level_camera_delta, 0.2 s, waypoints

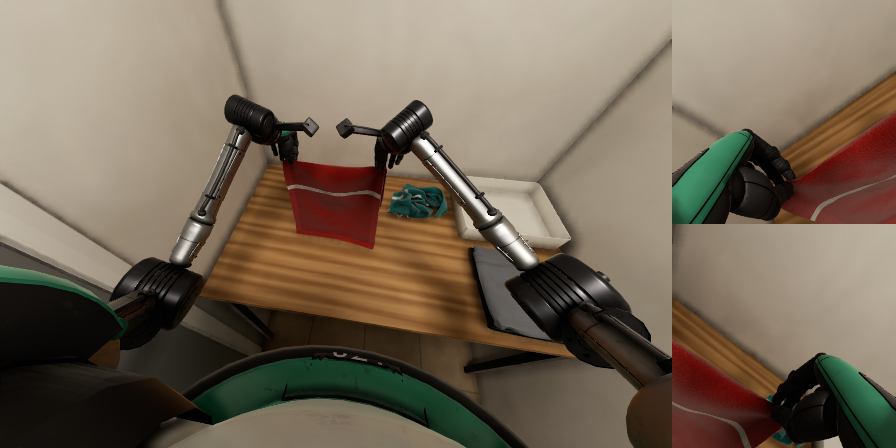R 114 371 478, 1 99 14, 13 -14 98, 0, tips 18 42 123, 22 57 126, 5 55 125, -13 48 122, -28 51 109. L -122 377 510, 0 99 12, -13 12 -98, 0, tips 13 -43 122, 21 -56 126, 4 -55 125, -13 -49 121, -28 -51 109. Base. Head 9 52. Camera 709, 0 79 61, 100 0 0

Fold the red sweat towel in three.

R501478505501501500500t503534480i497477489m500488495r500500500l500500500 L501479506502501499500t507466480i498523489m501511494r500500500l500500500 B500500500 E500500
